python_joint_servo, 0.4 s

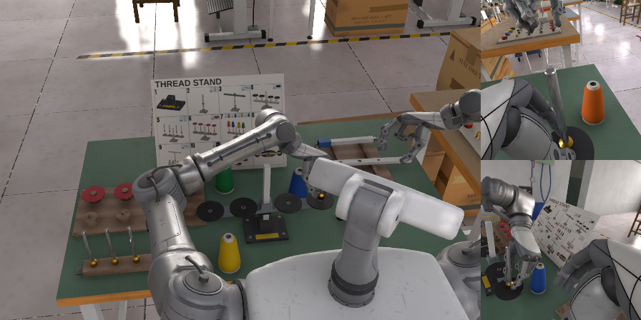R joints 73 95 -64 116 133 -43 -2, 562 -295 243, -17 45 -88, 82 56 14, 44, tips 14 21 134, 26 81 135, 7 81 136, -11 43 71. L joints 72 27 -55 93 101 -68 2, 562 -113 124, -42 -8 -90, -19 98 1, 9, tips 16 -33 135, 17 -68 136, 7 -49 68, -11 -47 60. Torso joints 559. Base. Camera -358 210 1028, 76 -9 -64, -12 -99 -1
right.servo_j([1.267, 1.658, -1.123, 2.020, 2.316, -0.753, -0.030])
right.gripper.move(0.044)
right.move_thumb(0.014, 0.021, 0.134)
right.move_index(0.026, 0.081, 0.135)
right.move_middle(0.007, 0.081, 0.136)
right.move_ring(-0.011, 0.043, 0.071)
left.servo_j([1.258, 0.477, -0.968, 1.617, 1.766, -1.188, 0.033])
left.gripper.move(0.009)
left.move_thumb(0.016, -0.033, 0.135)
left.move_index(0.017, -0.068, 0.136)
left.move_middle(0.007, -0.049, 0.068)
left.move_ring(-0.011, -0.047, 0.060)
torso.move(0.559)
base.move(0.000, 0.000, 0.000)

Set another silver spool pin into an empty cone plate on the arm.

right.gripper.move(0.045)
right.move_ring(-0.011, 0.044, 0.071)
left.gripper.move(0.017)
left.move_thumb(0.015, -0.027, 0.135)
left.move_index(0.017, -0.073, 0.136)
left.move_middle(0.007, -0.047, 0.078)
left.move_ring(-0.011, -0.045, 0.068)
